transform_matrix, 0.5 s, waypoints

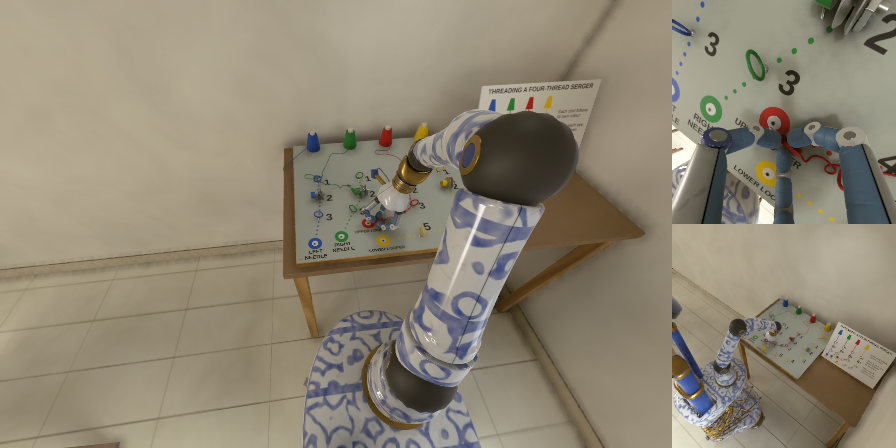R 468 -32 792, 2 33 -94, 0 -94 -33, 10, tips 0 -12 132, 12 6 132, -12 6 133. Base. Head -6 51. Camera 15 142 1366, 62 -7 -78, -11 -99 0
matrix: 1.000 0.004 0.017 0.468 -0.002 -0.943 0.333 -0.032 0.017 -0.333 -0.943 0.792; gripper: 0.010; thumb: 0.000 -0.012 0.132; index: 0.012 0.006 0.132; middle: -0.012 0.006 0.133
base: 0.000 0.000 0.000
head: -0.113 0.897

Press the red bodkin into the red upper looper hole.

matrix: 0.998 0.049 0.038 0.468 0.050 -0.999 -0.015 -0.025 0.037 0.016 -0.999 0.800; gripper: 0.006; index: 0.009 0.005 0.130; middle: -0.009 0.006 0.132
head: -0.111 0.897
